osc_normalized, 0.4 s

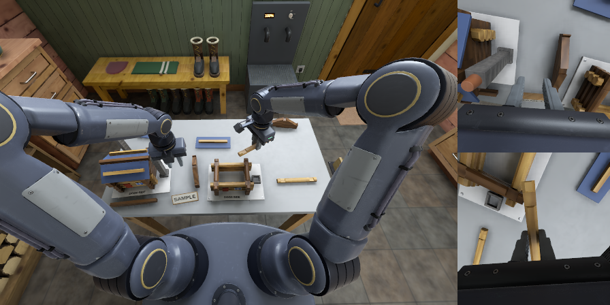R 460 -121 117, 0 -1 -100, 87 50 0, 16. L 383 190 112, 0 0 -100, 16 -99 0, 30. Base. Camera 43 -1 694, 55 -1 -83, -2 -100 0

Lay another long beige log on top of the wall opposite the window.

[-0.197, 0.332, 0.022, 0.009, -0.002, -0.437, 1.00, 0.000, 0.000, 0.000, 0.000, 0.000, 0.000, 0.46, 0.000, 0.000, 0.000]
